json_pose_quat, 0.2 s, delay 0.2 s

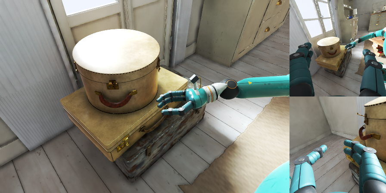R 543 -141 575, 51 85 -13, 82 -52 -25, 43, tips 0 -37 146, 12 23 147, -12 23 147. L 400 305 846, 48 -88 -7, -87 -45 -21, 126, tips 0 75 145, 12 -74 147, -12 -74 147. Camera 260 187 1019, 55 -48 -68, -67 -74 -3
{"right": {"position": [0.543, -0.141, 0.575], "rotation": [0.397, -0.694, -0.286, -0.528], "gripper": 0.043, "thumb": [0.000, -0.037, 0.146], "index": [0.012, 0.023, 0.147], "middle": [-0.012, 0.023, 0.147]}, "left": {"position": [0.400, 0.305, 0.846], "rotation": [0.284, 0.586, -0.438, 0.620], "gripper": 0.126, "thumb": [0.000, 0.075, 0.145], "index": [0.012, -0.074, 0.147], "middle": [-0.012, -0.074, 0.147]}}

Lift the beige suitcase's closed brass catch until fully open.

{"right": {"position": [0.549, -0.105, 0.506], "rotation": [0.385, -0.753, -0.211, -0.490], "gripper": 0.018, "thumb": [0.000, -0.017, 0.146], "index": [0.012, 0.016, 0.147], "middle": [-0.012, 0.016, 0.147]}, "left": {"position": [0.400, 0.306, 0.846]}}
